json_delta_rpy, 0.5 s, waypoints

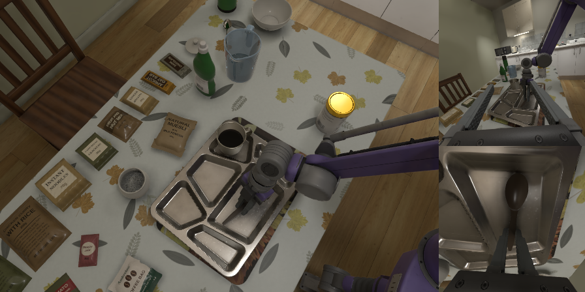R 470 -151 23, 15 32 -93, -86 51 4, 15. L 471 123 285, 18 -98 -7, -98 -17 -11, 80. Camera 468 64 904, 13 -39 -91, -94 -34 1

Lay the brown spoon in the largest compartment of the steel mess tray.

{"right": {"position": {"x": -0.2, "y": -0.5, "z": 1.1}, "grip": 0.33}, "left": {"position": {"x": 0.0, "y": 0.1, "z": 0.0}}}
